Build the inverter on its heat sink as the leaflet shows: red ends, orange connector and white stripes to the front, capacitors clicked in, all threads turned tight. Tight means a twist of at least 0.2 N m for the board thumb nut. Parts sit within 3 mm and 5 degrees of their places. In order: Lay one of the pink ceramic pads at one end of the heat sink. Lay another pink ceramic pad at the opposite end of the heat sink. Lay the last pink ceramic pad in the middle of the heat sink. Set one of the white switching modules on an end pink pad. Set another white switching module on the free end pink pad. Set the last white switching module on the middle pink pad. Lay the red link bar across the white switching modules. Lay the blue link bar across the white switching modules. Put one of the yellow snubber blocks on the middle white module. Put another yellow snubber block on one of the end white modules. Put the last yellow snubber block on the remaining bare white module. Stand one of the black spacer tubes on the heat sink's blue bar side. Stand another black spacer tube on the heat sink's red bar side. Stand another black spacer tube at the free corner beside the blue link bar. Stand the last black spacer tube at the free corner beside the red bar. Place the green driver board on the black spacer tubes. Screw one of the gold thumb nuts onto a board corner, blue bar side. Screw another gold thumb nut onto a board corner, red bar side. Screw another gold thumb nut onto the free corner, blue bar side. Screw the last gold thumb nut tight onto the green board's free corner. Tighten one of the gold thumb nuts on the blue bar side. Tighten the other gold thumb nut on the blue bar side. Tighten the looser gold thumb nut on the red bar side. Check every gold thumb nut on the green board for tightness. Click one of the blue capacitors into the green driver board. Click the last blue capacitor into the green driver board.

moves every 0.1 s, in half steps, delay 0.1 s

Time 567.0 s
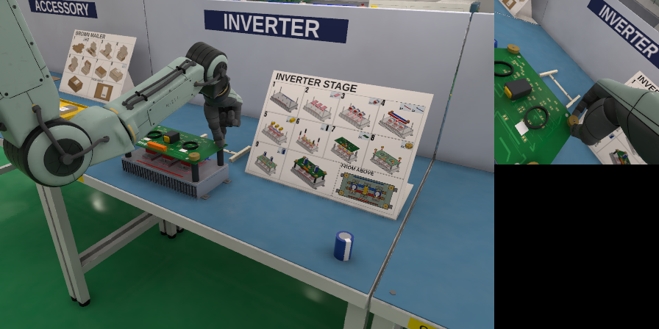C527 R482597475501600504525496597006t514539648i523574650m508555575r486552567e425559378

hold
R500502500500510500500
R498502501500518500500
R498500501500522500500t520542479i506464482
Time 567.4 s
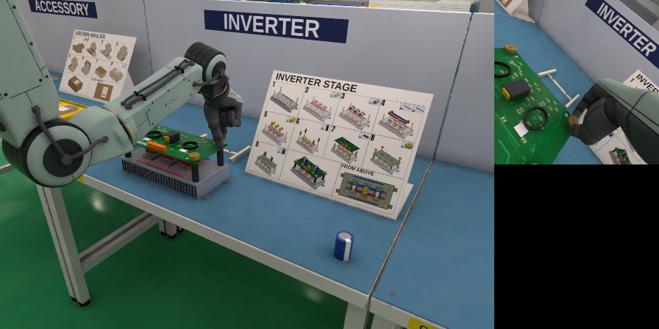C527 R482596475501600504531496595006t515539648i522574650m508555575r486552567e424559378

R498502501500520500500
R498502501500514500500
Rt506540481i508463481
R485500510500500500500
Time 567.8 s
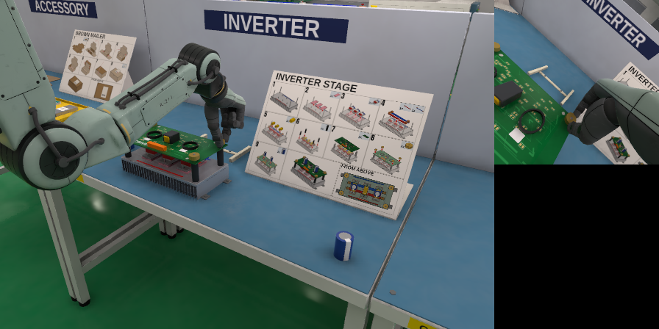C527 R484597474501600504540496591003t520541647i521573649m508555575r486552567e423559377

hold
R496500502500500500500t509537482 B500500500
hold
Rt508537483
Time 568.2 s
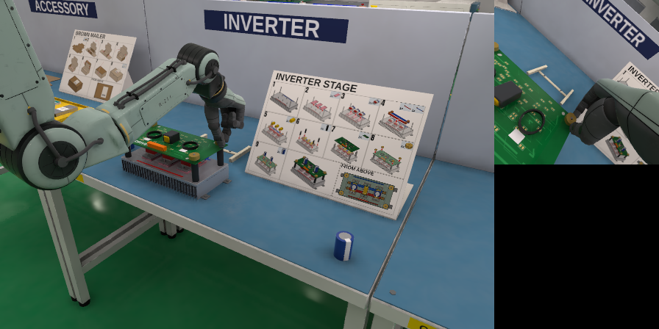C527 R485596475503600504541495591000t516559640i522569648m508555575r486552567e423559377

Rt508519491i507466482
hold
Ri507468483
Rt507515491
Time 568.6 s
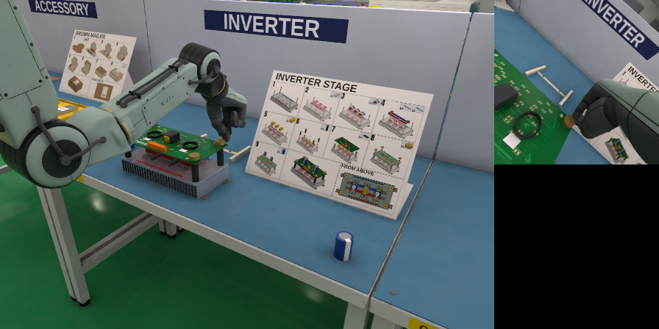C527 R485597476503600504541495591000t517564640i522566647m508555575r486552567e423559377

hold
R486500493t506513491i507470484m500499501r500499501
R480500496t505499498i504484493m500498504r500498504
R479500497t504476506i500507502m500498509r500499507
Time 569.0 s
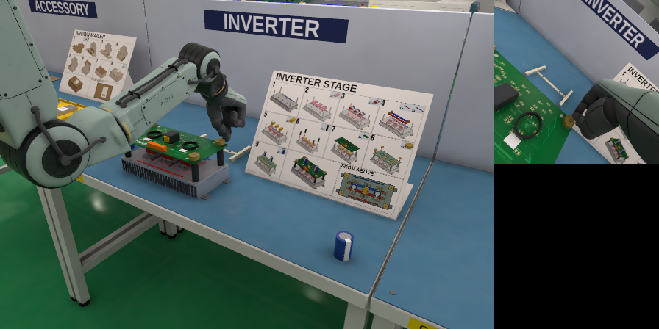C527 R485596476503600504541495591000t515563639i523567648m508553576r486551568e423559377

R480500496t503463508i498520504m500498510r500498510
Rt504460509i498521504m500500509r500498508
Rt507458509i498513501m500501506r500498505
R490514494499498503500t508464507i499502499
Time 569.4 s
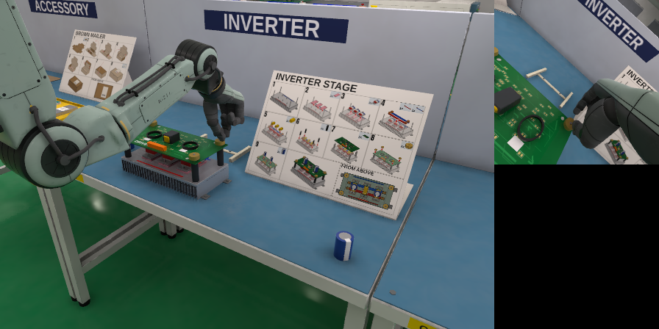C527 R482595476502600504540495591018t518533645i522587652m508552588r486549579e423559377

Rt504483504i499498499r500500501
Rt499505500
R500500500t498512500
Rt497514500i499499500
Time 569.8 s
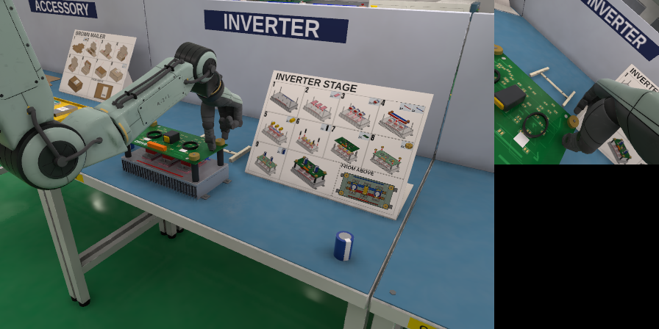C527 R482596475501600504540496592029t520522648i521586651m508553589r486548580e422559377

Rt499511500
Rt499508500
Rt500505500
Rt500502500
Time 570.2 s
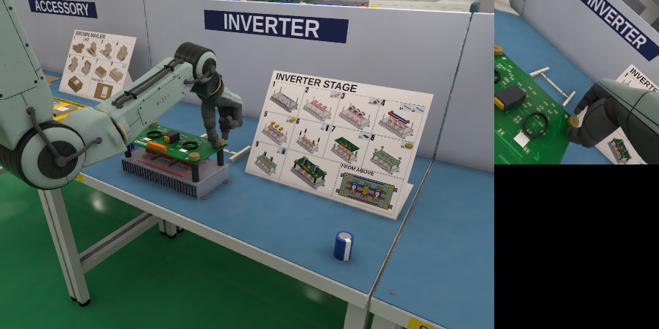C527 R482596475501600504540496592018t519532649i520585651m508553589r486548580e422559377

hold
R502500499t500499500
hold
Rt501498500
Rt501497500
Rt501497500
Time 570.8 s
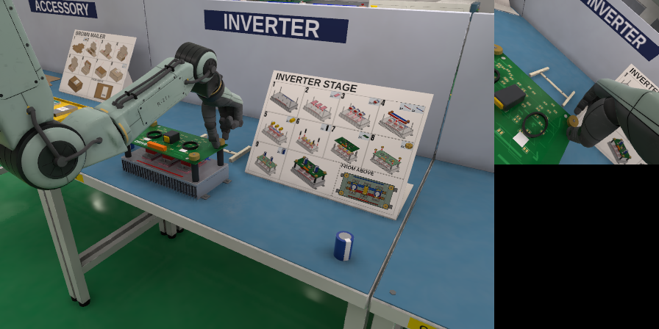C527 R482596475501600504540496592018t519532648i520585651m508553589r486548580e423559377

Rt500497501
Rt500502500i501493499
Rt500505500i501490500
hold
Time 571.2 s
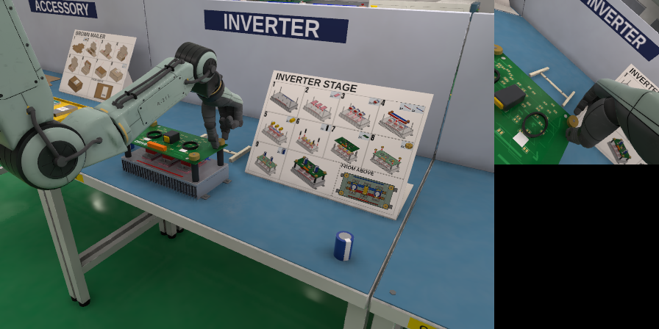C527 R482596475502600504540496592015t520531649i521579651m508553589r486548580e423559377

Rt499505500i500493500
Rt499504500i500496499
Rt500504499i501491498
Rt501512496i503483495m500500496r500500497
Rt502519494i504476492r500500496
Rt502519494m500500496
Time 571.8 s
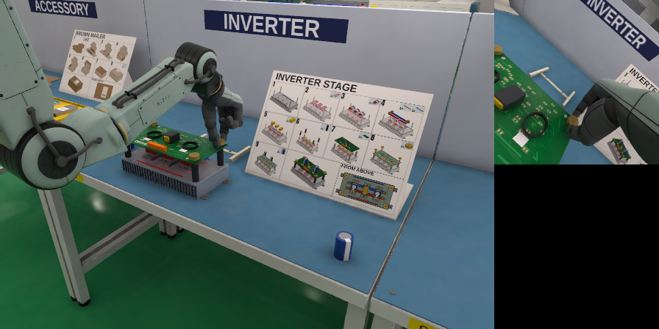C527 R482596475502600504540496592010t520535648i521574651m508553587r486549578e423559377

Rm500500496r500500497
Rm500500496r500500497
Rm500500496r500500497
Rm500500496r500501497
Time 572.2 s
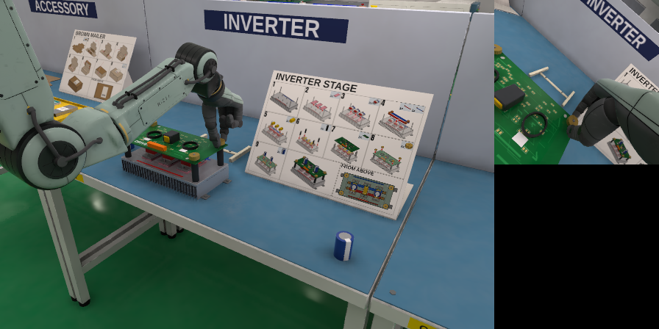C527 R483596475502600504540495592009t520535648i521574651m508553582r486549574e423559377

R497500499500504500500t502525491i505471488r500501497
R496500500500518500500t504538484i508459479m500500497r500501497
R495502503500532500500t505540483i507457477m500501497r500501497
R495502503500538500500t506541482i505456476r500501498
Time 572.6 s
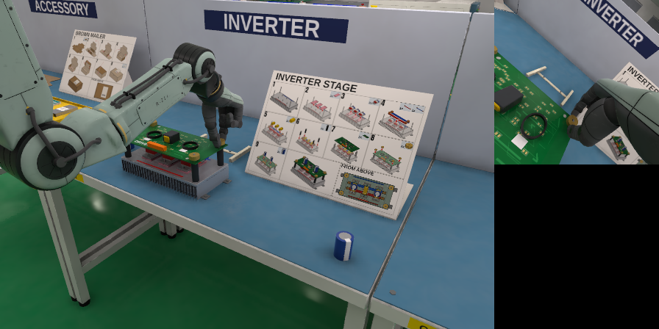C527 R483596475502600504549495587007t517536648i523573651m508553578r486550570e421559376

R492500502500534500500t512539483i508458478r500502498
R492500502498518501500t515538483m500500499
R492500502498506501500
Rt518537483
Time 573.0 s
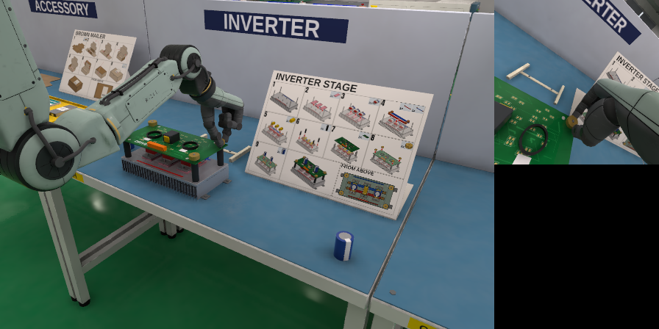C527 R483597475503600503565496576003t510540646i521570650m508554576r486552567e421559376

hold
R492500502500502500500
R490500502500510500500t519537483i508460479
R488500503501516502500
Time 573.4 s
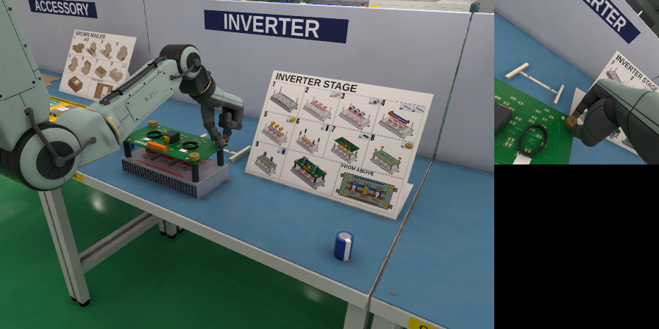C527 R483597475504600503566495575002t511541646i521570650m508554576r486552567e420559376

R489500505499518503500
R489500505498516501500t521537483
R489500505500510500500
hold
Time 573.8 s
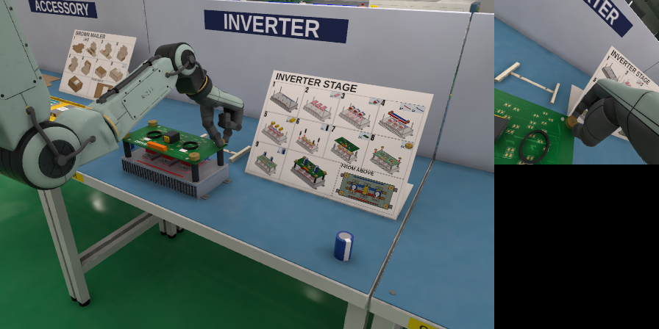C527 R483597475504600503575495566002t510541646i522570650m508554576r486552567e420559376

Rt523538482i508461479
hold
R498500501500500500500
Rt525538482i509462480
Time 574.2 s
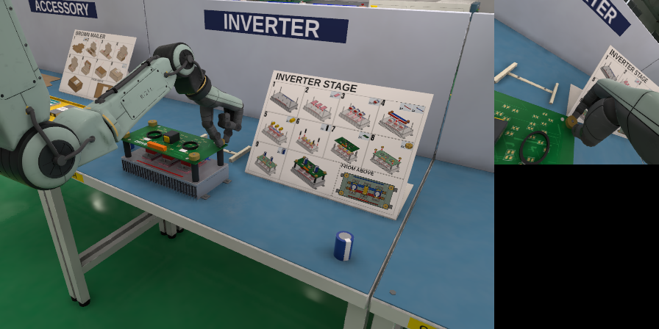C527 R484597475504600503575495566001t512541646i522569650m508554576r486552567e420559376

Rt511535484i508461478
hold
R483498519t507528487i508463480
Rt507517492
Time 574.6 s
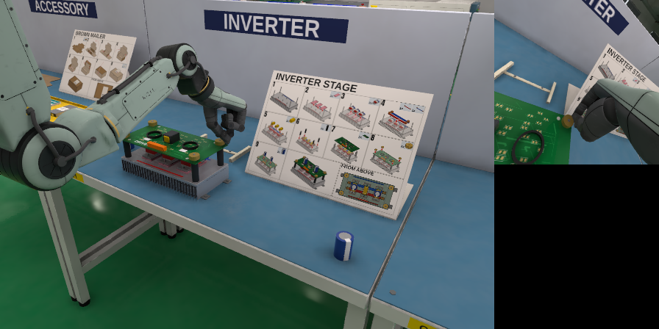C527 R485597475505600503575494566000t516560640i522563648m508554576r486552567e420559376

Ri508463479
Rt508518490i509461478
R482502504t507515492i508465481m500500501r500500501
R477502507499498503500t506498500i505484493m500498504r500498505
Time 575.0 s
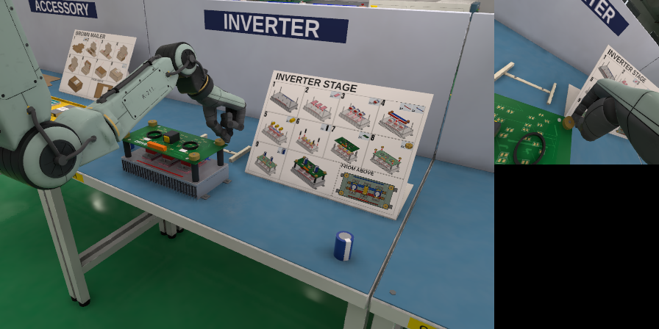C527 R485596475505600503575494565000t514560640i522565650m508554576r486552567e420559377

R475502507t504476505i500510500m500500507r500497509
Rt504466507i499520502m500497510r500500508
Rt506463508i494522501m500499509r500499507
R483504501499500503500t511465508i496513500m499500506
